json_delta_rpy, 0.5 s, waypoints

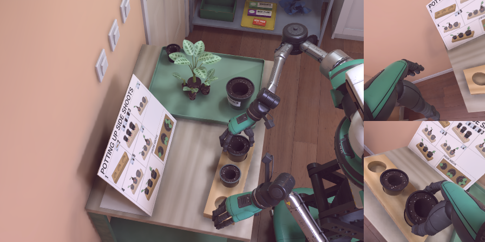R 448 -114 91, -3 22 -97, 100 6 -2, 80, tips 15 2 125, 24 99 125, 6 96 125, -10 43 56, -22 42 51. L 511 229 265, 0 0 -100, -100 0 0, 96, tips 15 12 123, 21 -106 124, 4 -106 125, -13 -107 122, -28 -104 102. Base. Camera 662 782 1561, -1 -57 -82, -100 6 -3

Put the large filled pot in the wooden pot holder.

{"right": {"position": {"x": 0.4, "y": -0.1, "z": -8.7}, "rotation": {"roll": 0.0, "pitch": -0.1, "yaw": -0.1}, "grip": 0.85, "thumb": {"thumb_x": -0.2, "thumb_y": -1.2, "thumb_z": -0.1}, "index": {"index_x": -0.1, "index_y": 1.1, "index_z": -0.2}, "middle": {"middle_x": -0.1, "middle_y": 1.5, "middle_z": 0.0}, "ring": {"ring_x": -0.2, "ring_y": 0.3, "ring_z": -0.1}, "little": {"little_x": 0.4, "little_y": 0.0, "little_z": -0.1}}, "left": {"position": {"x": -0.1, "y": -0.1, "z": 0.0}}}
